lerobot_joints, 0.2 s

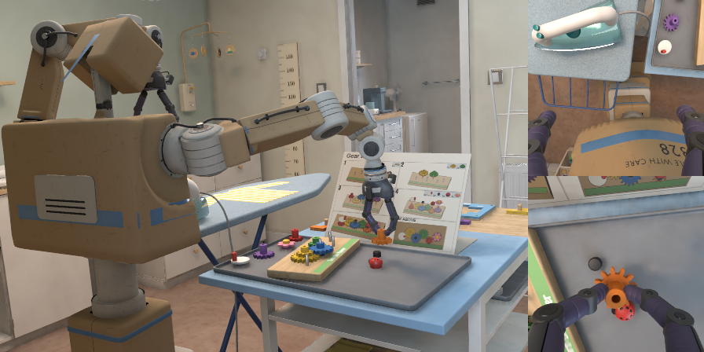R joints 108 38 -128 52 -68 23 -148, 511 -490 90, 12 -3 -99, -28 -96 0, 14, tips 0 -16 145, 0 15 146. L joints 170 -2 -118 87 -63 78 -91, 275 69 413, 0 0 -100, 0 -100 0, 126, tips 0 75 146, 0 -74 147. Torso joints 440. Base. Camera -915 -992 489, 85 51 -15, 51 -86 -7
{"right_j1.pos": 108.0, "right_j2.pos": 38.5, "right_j3.pos": -128.4, "right_j4.pos": 51.5, "right_j5.pos": -67.6, "right_j6.pos": 23.3, "right_j7.pos": -148.2, "right_grip.pos": 11, "right_thumb_x.pos": 0.0, "right_thumb_y.pos": -15.7, "right_thumb_z.pos": 145.3, "right_index_x.pos": 0.0, "right_index_y.pos": 15.0, "right_index_z.pos": 145.8, "left_j1.pos": 169.7, "left_j2.pos": -2.0, "left_j3.pos": -118.0, "left_j4.pos": 87.5, "left_j5.pos": -63.1, "left_j6.pos": 78.3, "left_j7.pos": -91.1, "left_grip.pos": 100, "left_thumb_x.pos": 0.0, "left_thumb_y.pos": 74.6, "left_thumb_z.pos": 146.0, "left_index_x.pos": 0.0, "left_index_y.pos": -74.0, "left_index_z.pos": 146.6, "t1.pos": 440.0, "forward.pos": 0.0, "left.pos": 0.0, "turn_left.pos": 0.0}

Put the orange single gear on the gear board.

{"right_j1.pos": 110.0, "right_j2.pos": 36.9, "right_j3.pos": -124.3, "right_j4.pos": 59.3, "right_j5.pos": -70.4, "right_j6.pos": 19.5, "right_j7.pos": -141.4, "right_grip.pos": 0, "right_thumb_x.pos": 0.0, "right_thumb_y.pos": -7.2, "right_thumb_z.pos": 142.2, "right_index_x.pos": 0.0, "right_index_y.pos": 3.1, "right_index_z.pos": 141.5, "left_j1.pos": 169.6, "left_j2.pos": -2.1, "left_j3.pos": -118.1, "left_j4.pos": 87.4, "left_j5.pos": -63.1, "left_j6.pos": 78.3, "left_j7.pos": -91.1, "left_grip.pos": 100, "left_thumb_x.pos": 0.0, "left_thumb_y.pos": 74.6, "left_thumb_z.pos": 146.0, "left_index_x.pos": 0.0, "left_index_y.pos": -74.0, "left_index_z.pos": 146.6, "t1.pos": 439.9, "forward.pos": 0.2, "left.pos": 0.1, "turn_left.pos": 0.0}
